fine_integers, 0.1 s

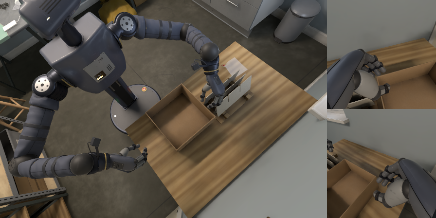R 536 -117 266, -15 65 -74, 97 23 0, 18, tips 15 30 124, 21 63 125, 4 63 125, -12 64 122, -28 66 109. L 589 236 226, 1 -50 -86, -100 4 -4, 27, tips 15 -26 124, 21 -68 125, 4 -68 125, -13 -69 122, -27 -70 110. Base. Camera 716 -26 924, -34 14 -93, 69 71 -14
53581,-11668,26601,-15582,-19607,-5976,1799,1513,3035,12385,2096,6335,12545,408,6333,12542,-1245,6356,12179,-2763,6561,10934,58892,23587,22603,18876,-19816,5495,2704,1499,-2569,12433,2100,-6758,12514,370,-6788,12543,-1272,-6872,12181,-2743,-7010,10958,0,0,0

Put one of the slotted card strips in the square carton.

53580,-11696,26573,-15582,-19607,-5972,1774,1521,3002,12393,2093,6357,12526,410,6356,12524,-1247,6349,12182,-2758,6557,10936,60531,28884,21986,18493,-20105,5396,2750,1492,-2515,12382,2098,-6776,12513,372,-6833,12554,-1278,-6909,12188,-2739,-7059,10959,15,0,3
